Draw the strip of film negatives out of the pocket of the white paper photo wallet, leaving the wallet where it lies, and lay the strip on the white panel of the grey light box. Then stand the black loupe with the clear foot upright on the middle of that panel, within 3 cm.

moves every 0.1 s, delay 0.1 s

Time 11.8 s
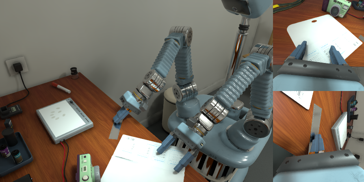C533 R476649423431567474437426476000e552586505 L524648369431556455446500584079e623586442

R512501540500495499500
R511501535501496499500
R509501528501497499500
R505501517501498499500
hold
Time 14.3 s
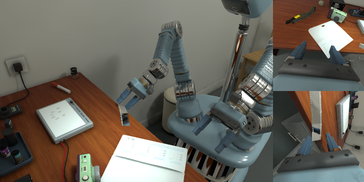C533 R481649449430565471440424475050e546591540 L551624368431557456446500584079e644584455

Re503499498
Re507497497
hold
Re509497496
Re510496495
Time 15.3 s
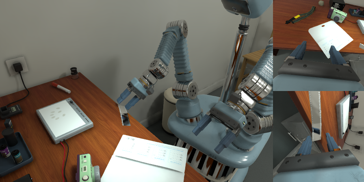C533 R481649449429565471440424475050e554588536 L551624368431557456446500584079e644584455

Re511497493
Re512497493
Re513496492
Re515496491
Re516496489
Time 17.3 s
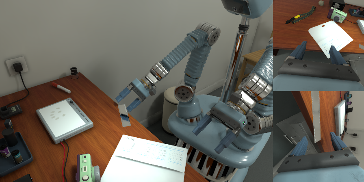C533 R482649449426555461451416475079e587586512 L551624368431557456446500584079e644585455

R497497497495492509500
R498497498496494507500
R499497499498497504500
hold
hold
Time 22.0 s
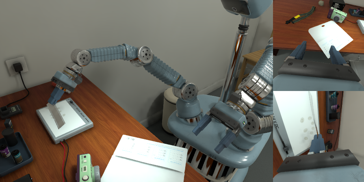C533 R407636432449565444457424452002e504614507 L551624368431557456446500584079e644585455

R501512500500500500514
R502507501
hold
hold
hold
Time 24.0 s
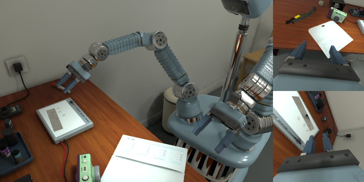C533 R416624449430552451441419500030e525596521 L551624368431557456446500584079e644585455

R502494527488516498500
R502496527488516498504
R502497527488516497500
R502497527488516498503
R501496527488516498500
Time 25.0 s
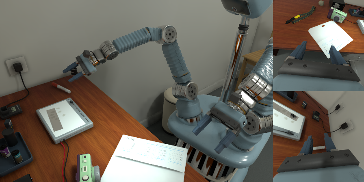C533 R416622469415543470447431549040e536592527 L551624368431557456446500584079e644585455

hold
hold
Re502498495
hold
Re504498493
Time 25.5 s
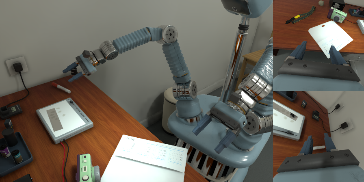C533 R416622469415543469447430549040e537591525 L551624368431557456446500584079e644584455

R501499501500500500500
Re504498491
Re504497490
Re505497489
Re504498489
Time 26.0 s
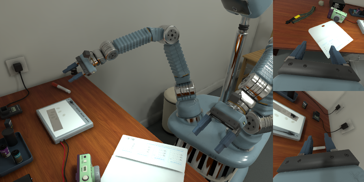C533 R416622469415543469447431549040e538590522 L551624368431557456446500584079e644584455

Re505498488
Re505498488
Re504498488
Re504498488
Re504498488
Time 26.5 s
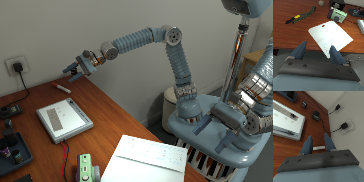C533 R416622469415543469447431549040e540589516 L551624368431557456446500584079e644585455

R501498503498502500503
R502497513494508499500e509498487
R502497523490513498504e513497485
R503496527489515498500
R503497529488516498503
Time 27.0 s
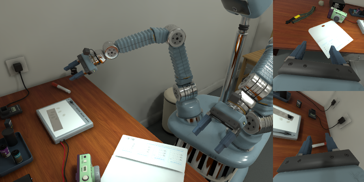C533 R416622475413542476452437561046e544588511 L551624368431557456446500584079e644585455

R503497528488516498500
R503498528488517498503
R502498528488517498500
R503498527488516498503
R503498528488516497500
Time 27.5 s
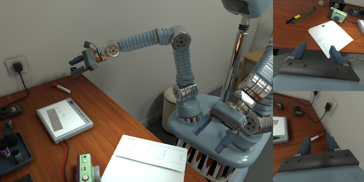C533 R417622489410542492471454584055e549587502 L551624368431557456446500584079e644585455

R503498528488517497503
R503499528489517498500e500506473
R504499528489516498503e498508471
R504498528488516498500e495510471
R504499528488516498503e492511473
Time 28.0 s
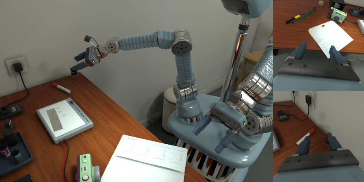C533 R419622503412546508494473596061e550589492 L551624368431557456446500584079e644584455

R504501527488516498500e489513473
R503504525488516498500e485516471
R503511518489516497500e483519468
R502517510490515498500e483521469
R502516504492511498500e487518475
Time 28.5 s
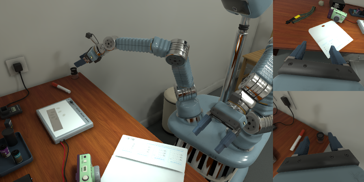C533 R420625514418553521521493598064e545596478 L551624368431557456446500584079e644584455

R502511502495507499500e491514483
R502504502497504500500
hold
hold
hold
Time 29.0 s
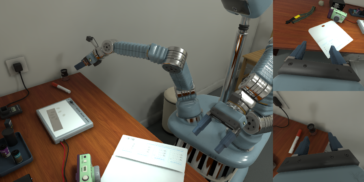C533 R420630515420555525530500595064e541601470 L551624368431557456446500584079e644585455

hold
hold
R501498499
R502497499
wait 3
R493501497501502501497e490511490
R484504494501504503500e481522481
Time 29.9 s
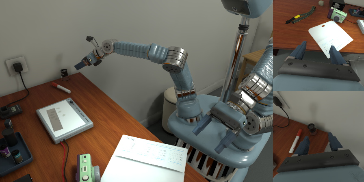C533 R420629515420555525530500595064e540603469 L552624368431557456446500584079e644585455

R476508491502506504494e473533475
R473509491502507505492e470539475
R472511493502506505500e470537482
R473513497501504504500e472530491
R477513503
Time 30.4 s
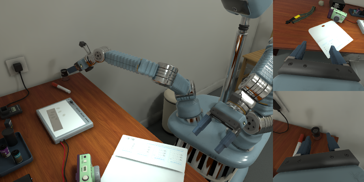C533 R409634511420549534539499592053e529617460 L551624368431557456446500584079e644585455

R480513507
R481512510
R482512509
R485509507
R490505505
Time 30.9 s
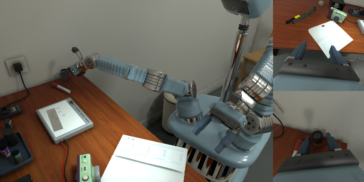C533 R397642514420548536540499591053e517624463 L551624368431557456446500584079e644585455

R495501503
hold
hold
R501498500500500500479
hold
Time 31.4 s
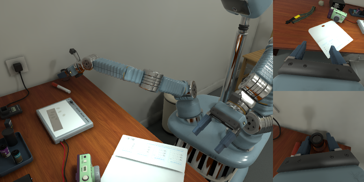C533 R394644515420548536540500592053e515624464 L551624368431557456446500584079e644585455

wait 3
R501498500500500500492
hold
hold
R501488500500498500500
R501477497500494500500
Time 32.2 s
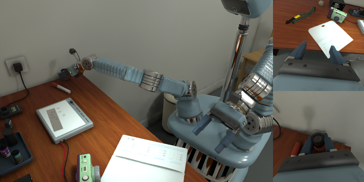C533 R394643515420548535540499592037e515624465 L551624368431557456446500584079e644585455

R503465489500490501500
R505461477500487501500
R510471461500485500500
R513487448500484500500e525483495
R515497441500484500500e527486491
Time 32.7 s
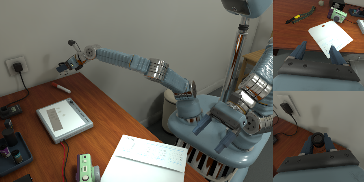C533 R397630504414548519521499598037e521614469 L551624368431557456446500584079e644585455

R515499441500484500500e525488493
R516499441500484500500
R516499440500483500500
R516499440500484500500
R516499440500484500500
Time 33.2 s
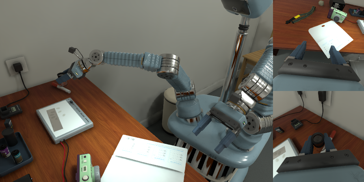C533 R404630474412548495493499600037e534608466 L551624368431557456446500584079e644585455

R516499441499484500500
R517499440499483499500
R517499440500483499500
R517498441500484500500e504500497
R517498442500484500500e502502496
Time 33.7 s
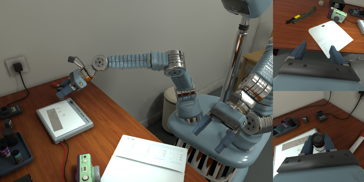C533 R412631444418549471466499594037e540604467 L552624368431557456446500584079e644585455

R517500445500485500500e500503497
R513506457499488500500e499502498
R509512473499492500500
R504514488
R502512497
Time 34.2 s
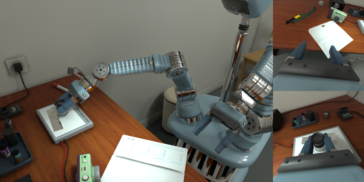C533 R418634422425548455448500585037e541605465 L552624368431557456446500584079e644584455

hold
R501501501
hold
hold
R500500500500500500529
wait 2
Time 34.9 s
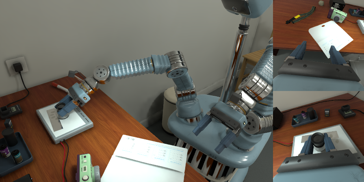C533 R418637422425548454448500585041e541605466 L552624368431557456446500584079e644584455

R501498501
hold
hold
R504496503
R509492506
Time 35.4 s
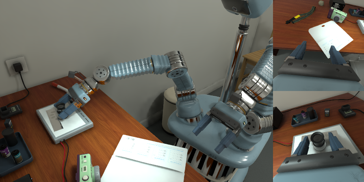C533 R418637422425548454448500585066e541605466 L551624368431557456446500584079e644584455

R516485510
R524479514
R529473517
R531469519
R530467519
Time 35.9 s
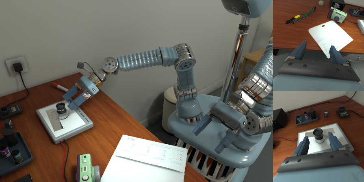C533 R429628428425548454448500585066e549598471 L552624368431557456446500584079e644584455

R528469517
R524473514
R518479511
R511487507
R505493503
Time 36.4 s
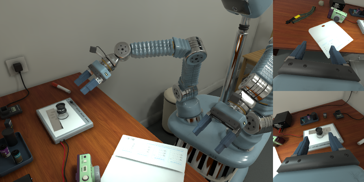C533 R440616435425548454448500585066e562593476 L552624368431557456446500584079e644584455

hold
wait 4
R500499501
hold
hold
hold
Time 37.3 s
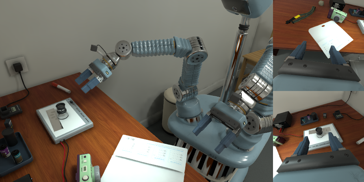C533 R440615435425548454448500585066e563593476 L552624368431557456446500584079e644584455

R501498501
hold
hold
hold
hold
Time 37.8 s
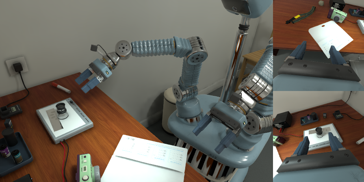C533 R441615435425548454448500585066e563593476 L552624368431557456446500584079e644584455

hold
hold
hold
hold
hold
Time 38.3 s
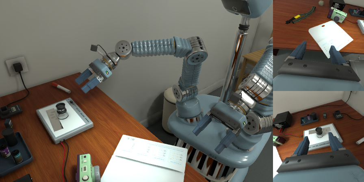C533 R441615435425548454448500585066e563593476 L552624368431557456446500584079e644584455

done
